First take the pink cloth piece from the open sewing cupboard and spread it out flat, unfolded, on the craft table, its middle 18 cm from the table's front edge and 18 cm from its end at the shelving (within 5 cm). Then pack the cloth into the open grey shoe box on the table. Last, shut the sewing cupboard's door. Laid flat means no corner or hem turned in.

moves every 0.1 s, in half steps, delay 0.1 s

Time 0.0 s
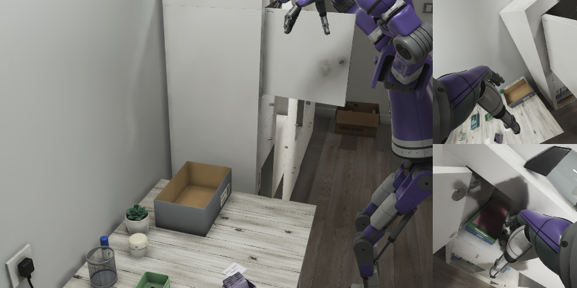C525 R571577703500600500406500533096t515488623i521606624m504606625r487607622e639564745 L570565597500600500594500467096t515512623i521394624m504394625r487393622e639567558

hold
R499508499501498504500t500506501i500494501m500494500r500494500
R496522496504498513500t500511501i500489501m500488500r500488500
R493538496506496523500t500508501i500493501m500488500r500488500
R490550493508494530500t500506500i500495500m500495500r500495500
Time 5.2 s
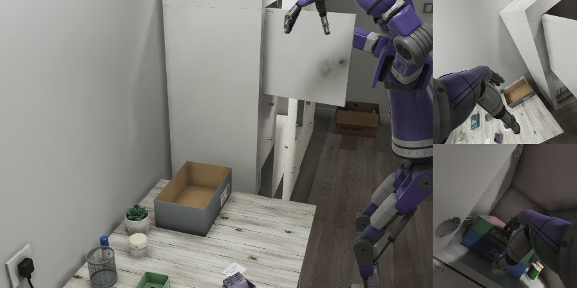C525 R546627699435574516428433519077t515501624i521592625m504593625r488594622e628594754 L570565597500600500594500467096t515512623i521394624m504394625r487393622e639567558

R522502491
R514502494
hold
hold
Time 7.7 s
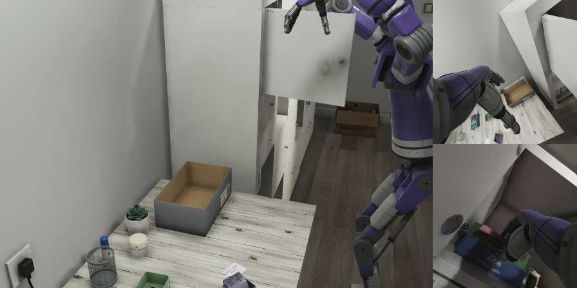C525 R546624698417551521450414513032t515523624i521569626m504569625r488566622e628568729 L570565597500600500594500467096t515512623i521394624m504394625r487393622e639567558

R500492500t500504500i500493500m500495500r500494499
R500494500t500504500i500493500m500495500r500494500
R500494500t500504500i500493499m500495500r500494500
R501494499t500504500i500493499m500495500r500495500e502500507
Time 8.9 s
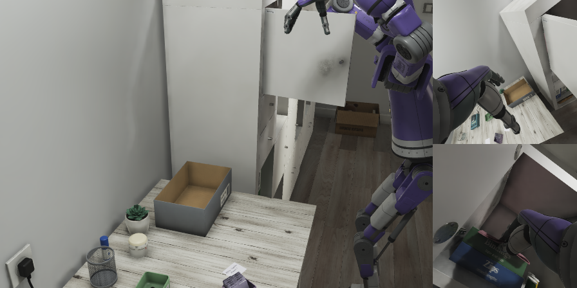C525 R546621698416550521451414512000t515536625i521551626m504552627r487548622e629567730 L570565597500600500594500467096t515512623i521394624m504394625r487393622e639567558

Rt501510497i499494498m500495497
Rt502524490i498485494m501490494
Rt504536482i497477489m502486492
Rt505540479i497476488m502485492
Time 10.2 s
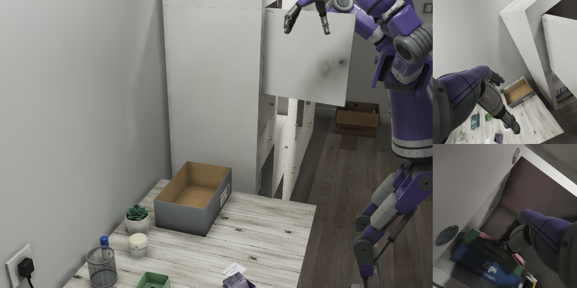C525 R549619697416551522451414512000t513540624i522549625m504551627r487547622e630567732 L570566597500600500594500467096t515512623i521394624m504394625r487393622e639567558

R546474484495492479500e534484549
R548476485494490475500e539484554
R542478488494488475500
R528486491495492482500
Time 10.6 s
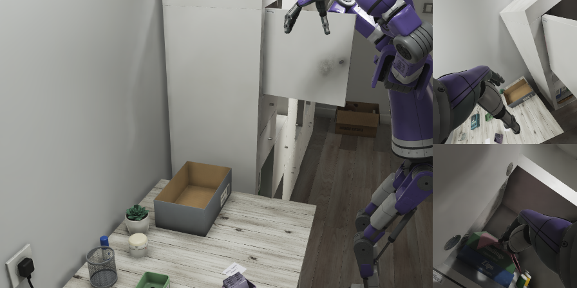C525 R559615694422560516441420512000t513540624i522549625m505551627r487547622e635565741 L570565597500600500594500467096t515512623i521394624m504394625r487393622e639567558

hold
R503500497500498497500
hold
hold
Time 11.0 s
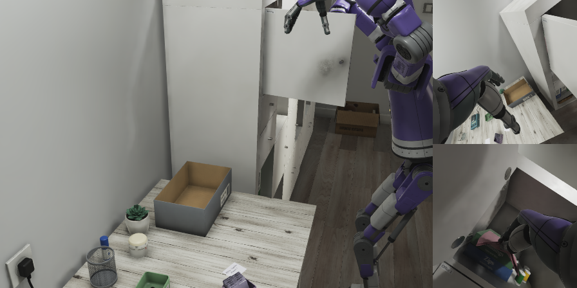C525 R562613692427567512434426511000t513540624i522549625m505551627r487547622e640562744 L570565597500600500594500467096t515512623i521394624m504394625r487393622e639567558

hold
hold
hold
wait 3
R500500500
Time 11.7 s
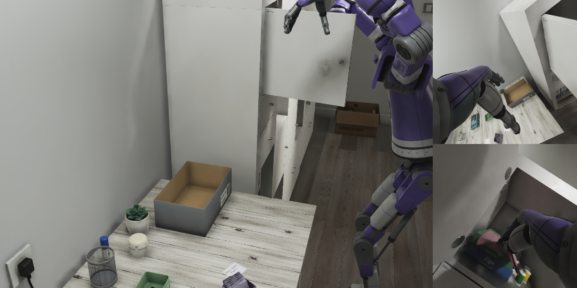C525 R562613693427567512434426511000t513540624i522549625m505551627r487547622e640562744 L570565597500600500594500467096t515512623i521394624m504394625r487393622e639567558

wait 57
R507498498500492494500
R514496497501482490500
R523492497500474486500e535512559
R527492495500468483500e540524571
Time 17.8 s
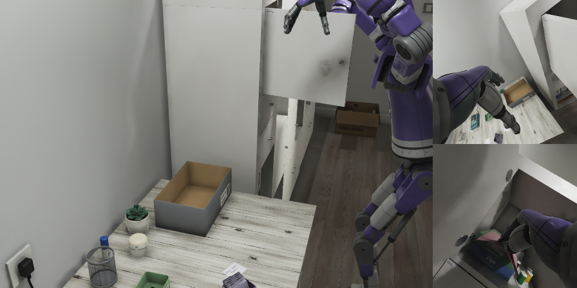C525 R564613692429570507430429505000t513540624i522549625m505551627r487547622e642562747 L570566597500600500594500467096t515512623i521394624m504394625r487393622e639567558

R527492495500466483500e541532576
R524494495500464483500e538540570
R521494493501462487500e534546566
R518496493500460492500e535534550
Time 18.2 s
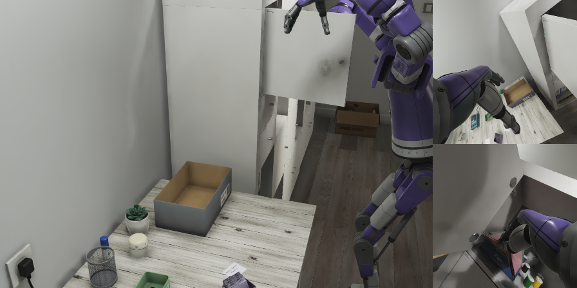C525 R570612690438578490423438487000t513540624i522549625m505551627r487547622e650568762 L570565597500600500594500467096t515512623i521394624m504394625r487393622e639567558

R515500493500460494500
R514500491501460496500e527520529
R511500491501460496500e520522525
R511500491501460496500
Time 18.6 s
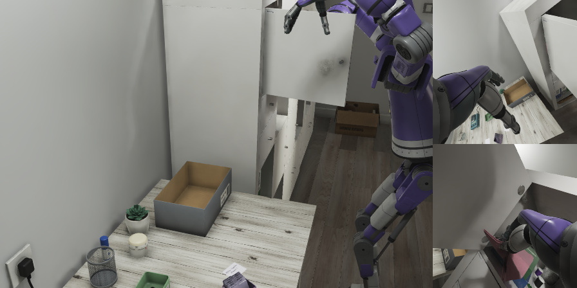C525 R573612687446581475427441465000t513541624i522549625m505551627r487547622e657574770 L570565597500600500594500467096t515512623i521394624m504394625r487393622e639567558

R510500493501466496500
R507498493500474497500
R504498496500486497500
hold
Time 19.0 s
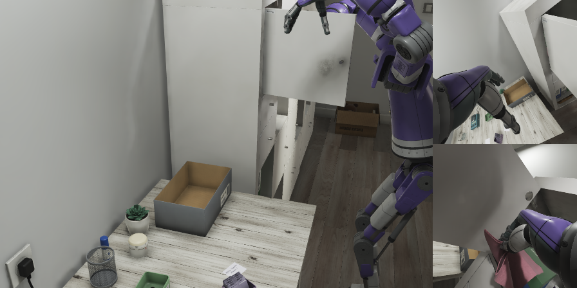C525 R575611686455582465435443450000t513541624i522549625m505551627r487547622e660573771 L570565597500600500594500467096t515512623i521394624m504394625r487393622e639567558

hold
hold
hold
hold
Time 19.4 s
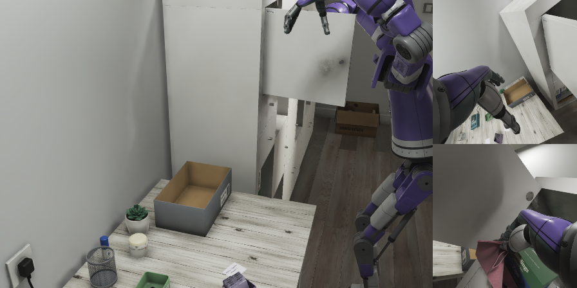C525 R575611686455582465435443449000t513541624i522549625m505551627r487547622e660572771 L570565597500600500594500467096t515512623i521394624m504394625r487393622e639567558

hold
R500506500 L499504501
R497516500e492526509 L496514501e493514502
R496530501499500499500e486546514 L493528502500500497500e489528503
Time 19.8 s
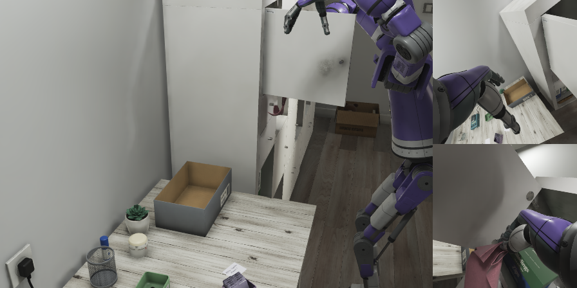C525 R576612686455582465435443449000t513541624i522549625m505551627r487547622e660572771 L570566597500600500594500467096t515512623i521394624m504394625r487393622e639567558

R496542501e485558516 L494538500e486542503
R499540501e486564517 L499542501e489548500
R501550499e482576519 L500550500e489558497
R501550499500498500500e483576517 L503550500e490558499
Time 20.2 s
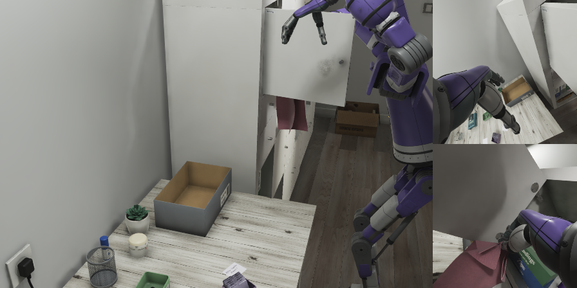C525 R575621686456582464435443450000t513541624i522549625m505551627r487547622e657583774 L569575598501600500594499467096t515512623i521394624m504394625r487393622e636575558

R500550500e485574516 L501550499e490558499
R500546500e488568513 L500546500e492554500
R501542499e489564512 L500542500e493548502
R501538499e490558510 L503538500e494546503
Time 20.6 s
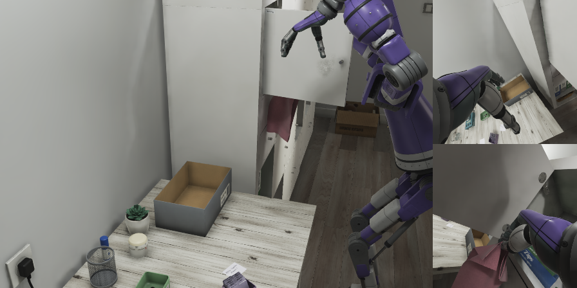C525 R575631686456582464435443449000t513541624i522549625m505551627r487547622e654599778 L569585598501600500594499467096t515512623i521394624m504394625r487393622e634587558

R500542500e489562509 L503542500e493548502
R500542500e489562509 L501542499e494548500
R500540500e490560507 L500542500e494546500
R500540500e490560507 L500540500e494546500
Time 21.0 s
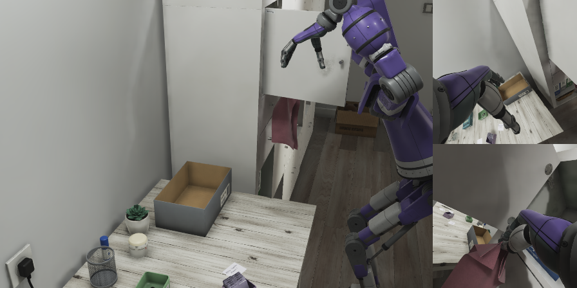C525 R575640686456582464435443449000t513541624i522549625m505551627r487547622e651612779 L569594597501600500594499467096t515512623i521394624m504394625r487393622e633597558

R500544500e489562509 L501542499e496546499
R500542500e489560506 L501542499e496546499
R500542500e489560506 L500542500e496546499
R500542500e489562506 L500542500e496546499
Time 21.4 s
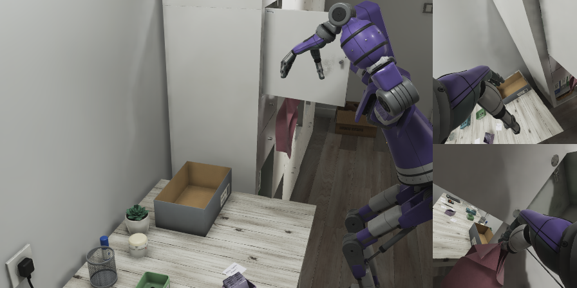C525 R575648686456582464435443449000t513541624i522549625m505551627r487547622e649624781 L569602597501600500594499467096t515512623i521394624m504394625r487393622e632607558

R501544501e489564506 L501542501e496546499
R500542500501500501500e489562506 L500542500500500500500e496546499
R500540500e487560504 L500542500e496544499
R501540499e487562504 L501542499e497544497
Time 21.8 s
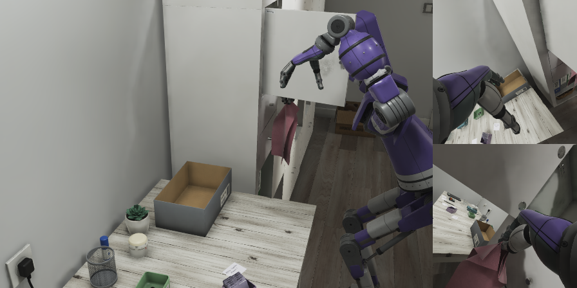C525 R575657686456582464435443449000t513541624i522549625m505551627r487547622e647637782 L569611597501600500594499467096t515512623i521394624m504394625r487393622e631616558

R501538499e487560504 L501540499e496542499
R500540500e486562503 L501538501e497542500
R500538500e485566505 L501538501e496542501
R500532500e484564502 L501532499499500501500e497538503
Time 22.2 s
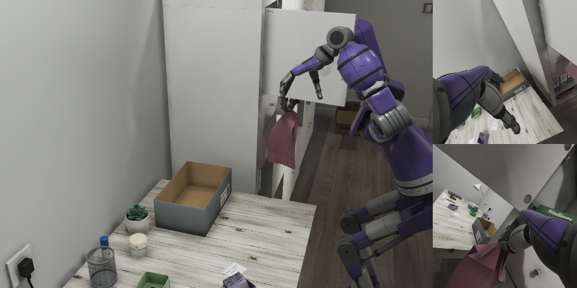C525 R575665686456582464435443449000t513541624i522549625m505551627r487547622e644649783 L570619597501600500594499467096t515512623i521394624m504394625r487393622e630625557

R501522499e484554502 L501522499e499528504
R501510499e487540499 L503510500e500514503
R501502499499500501500e493524499 Le501504501
R500500500
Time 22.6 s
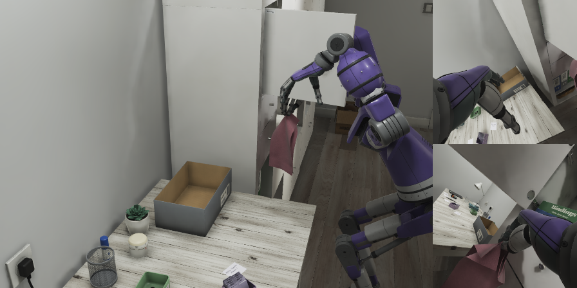C525 R575669686456582464435443449000t513541624i522549625m505551627r487547622e641660783 L570623597500600500594500467096t515512623i521394624m504394625r487393622e630631558

hold
hold
hold
hold
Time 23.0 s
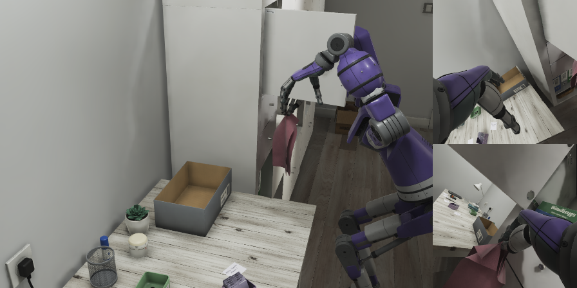C525 R575669686455582464436443449000t513541624i522549625m505551627r487547622e641661783 L570623597500600499594500467096t515512623i521394624m504394625r487393622e630631558

hold
hold
hold
hold
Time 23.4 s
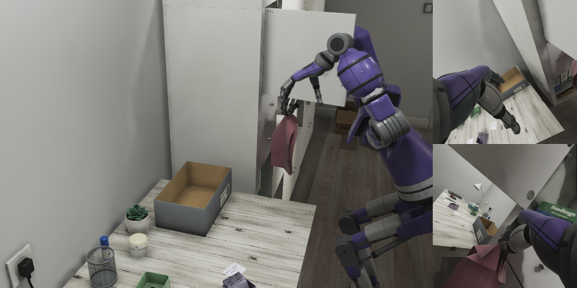C525 R575669686455582464436443449000t513541624i522549625m505551627r487547622e641661783 L570623597500600499594500467096t515512623i521394624m504394625r487393622e630631558

hold
hold
hold
hold
